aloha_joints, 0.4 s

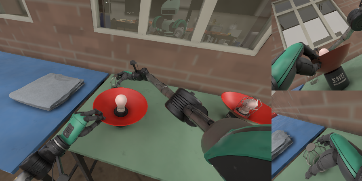R joints 70 31 -41 31 105 -42 1, 763 -301 77, 25 78 -58, 95 -31 -1, 96, tips 15 -11 123, 21 104 125, 4 104 125, -13 105 122, -28 100 104. L joints 35 32 -56 103 -9 21 55, 460 -106 116, 29 -88 -38, -21 33 -92, 0, tips 15 -42 123, 24 -51 125, 6 -54 124, -10 -43 56, -22 -42 51. Torso joints 206. Base. Head -32 28. Camera 154 -48 488, 66 -46 -60, -52 -85 9
[0.610, 0.563, -0.973, 1.793, -0.154, 0.361, 0.953, 0.00, 0.015, -0.042, 0.123, 0.024, -0.051, 0.125, 0.006, -0.054, 0.124, -0.010, -0.043, 0.056, -0.022, -0.042, 0.051, 1.227, 0.547, -0.716, 0.545, 1.834, -0.741, 0.012, 1.00, 0.015, -0.011, 0.123, 0.021, 0.104, 0.125, 0.004, 0.104, 0.125, -0.013, 0.105, 0.122, -0.028, 0.100, 0.104, 0.206, 0.000, 0.000, 0.000, -0.553, 0.494]

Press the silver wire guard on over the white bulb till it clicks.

[0.604, 0.559, -0.968, 1.790, -0.154, 0.367, 0.948, 0.00, 0.023, -0.079, 0.101, 0.016, -0.025, 0.110, 0.004, -0.031, 0.108, -0.010, -0.043, 0.055, -0.022, -0.042, 0.051, 1.232, 0.520, -0.713, 0.516, 1.830, -0.729, -0.004, 1.00, 0.015, -0.011, 0.124, 0.021, 0.104, 0.125, 0.004, 0.104, 0.125, -0.013, 0.105, 0.122, -0.028, 0.103, 0.103, 0.206, 0.000, 0.000, 0.000, -0.552, 0.494]
